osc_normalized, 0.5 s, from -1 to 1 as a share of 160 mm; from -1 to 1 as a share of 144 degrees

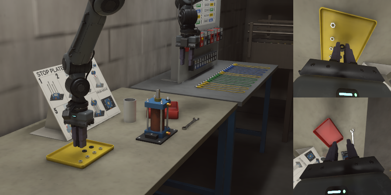R 304 -311 255, 0 0 -100, -100 0 0, 30. L 460 310 50, 0 0 -100, 100 1 0, 16. Base. Camera -311 1336 564, 43 -86 -26, -89 -45 1

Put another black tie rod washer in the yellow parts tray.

[0.000, 0.000, 0.000, 0.000, 0.000, 0.000, 0.36, 0.038, 0.050, -0.185, 0.000, -0.001, -0.005, 0.34, 0.000, 0.000, 0.000]
